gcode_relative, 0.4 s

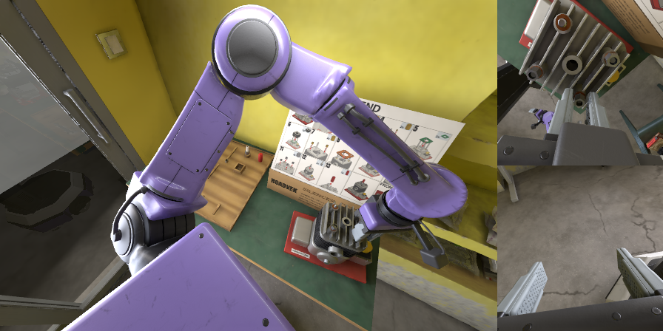R -100 -287 486, -82 0 -57, 0 100 0, 94. L 422 -16 1031, 0 0 -100, 77 -64 0, 21. Base. Head 48 50. Camera 102 57 1489, 43 47 -77, 74 -68 0

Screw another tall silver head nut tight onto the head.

T2 G91 G1 X0.0 Y0.3 Z-0.1 A0.0 B0.0 C-0.8 S0.0
